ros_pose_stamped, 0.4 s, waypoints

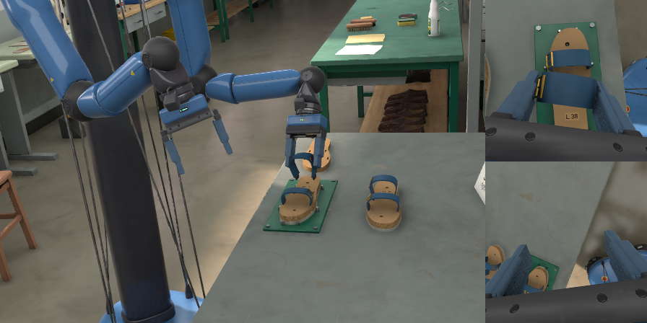R 593 21 274, 30 17 -94, -22 -94 -24, 94. L 413 350 118, 41 -41 -81, -81 -58 -11, 68. Base. Camera 1748 -392 741, -85 37 -37, 43 90 -10
right_pose: {position: {x: 0.5934, y: 0.0209, z: 0.2740}, orientation: {x: -0.976, y: 0.130, z: -0.139, w: 0.104}}
right_gripper: {position: 0.0940}
left_pose: {position: {x: 0.4130, y: 0.3502, z: 0.1176}, orientation: {x: 0.840, y: -0.448, z: 0.291, w: 0.091}}
left_gripper: {position: 0.0682}
base: {forward: 0.0000, left: 0.0000, turn_left: 0.000}

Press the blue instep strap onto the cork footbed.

right_pose: {position: {x: 0.5934, y: 0.0210, z: 0.2739}, orientation: {x: -0.976, y: 0.130, z: -0.139, w: 0.104}}
left_pose: {position: {x: 0.4068, y: 0.3516, z: 0.0849}, orientation: {x: 0.880, y: -0.347, z: 0.301, w: 0.119}}
left_gripper: {position: 0.0503}
base: {forward: 0.0000, left: 0.0001, turn_left: 0.000}
